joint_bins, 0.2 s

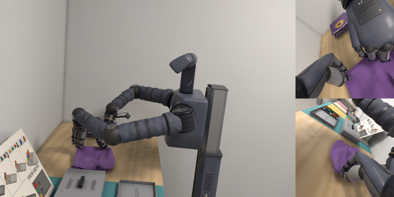R joints 87 40 -100 112 90 -42 -9, 450 -27 862, 0 3 -100, 20 98 3, 0, tips 12 39 125, 18 51 126, 4 51 126, -13 47 122, -27 49 109. L joints 75 18 -77 72 91 -65 -34, 585 -16 858, 0 8 -100, -13 99 8, 1, tips 14 -32 125, 19 -48 125, 3 -48 126, -12 -47 122, -28 -49 109. Torso joints 625. Base. Camera 228 1734 1536, 1 -98 -21, -100 -3 9

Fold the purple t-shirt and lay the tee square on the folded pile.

138 126 128 130 133 121 133 0 128 128 128 128 128 128 128 128 128 128 128 128 128 128 128 131 131 133 132 131 125 130 0 128 128 128 128 128 128 128 128 128 128 128 128 128 128 128 129 128 128 128
